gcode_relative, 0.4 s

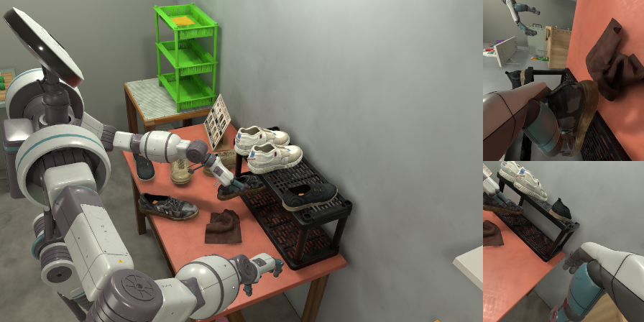R 517 -476 222, 17 5 -98, 95 25 18, 92, tips 21 2 153, 30 114 154, 6 114 154. L 725 74 152, 78 2 -62, -3 100 -1, 45, tips 22 -26 152, 30 -91 154, 6 -90 153. Base. Camera -20 -1189 1399, 40 69 -61, 88 -46 7

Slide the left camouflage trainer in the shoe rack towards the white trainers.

T1 G91 G1 X0.0 Y0.0 Z0.0 A0.0 B0.0 C0.0 S92.5
T2 G91 G1 X8.3 Y64.1 Z-8.0 A0.1 B-0.5 C-0.6 S27.6
